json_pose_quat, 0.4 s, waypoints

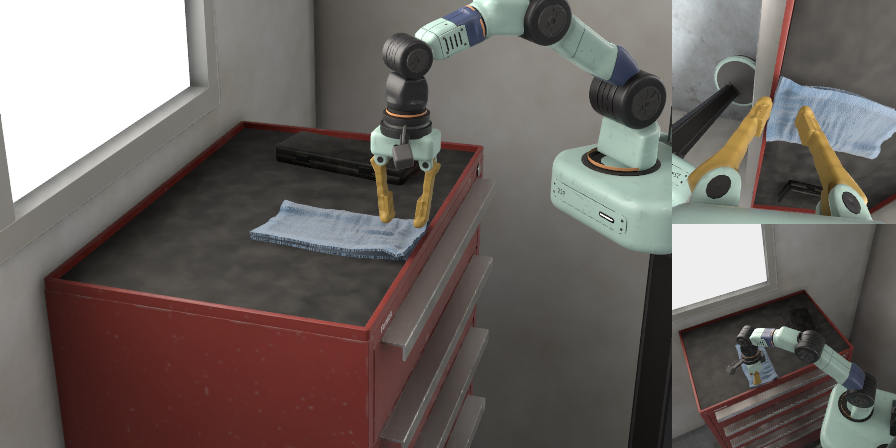R 434 -3 66, 1 0 -100, 68 -73 0, 31. Camera 1143 1235 693, -40 -82 -41, -90 44 -1
{"arm": {"position": [0.434, -0.003, 0.066], "rotation": [0.000, 0.931, 0.365, 0.004], "gripper": 0.031}}

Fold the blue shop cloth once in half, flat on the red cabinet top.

{"arm": {"position": [0.385, -0.040, 0.084], "rotation": [-0.002, 0.931, 0.365, -0.001], "gripper": 0.080}}
